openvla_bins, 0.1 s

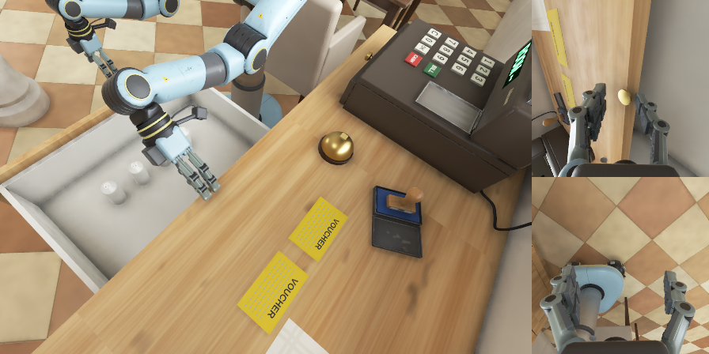R -561 -369 905, -9 43 90, -77 -60 20, 104. L -131 26 559, 46 75 48, -64 -10 76, 41. Camera 702, 13 -47 -88

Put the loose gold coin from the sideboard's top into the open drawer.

128 128 128 128 128 128 255 128 128 128 123 134 124 101
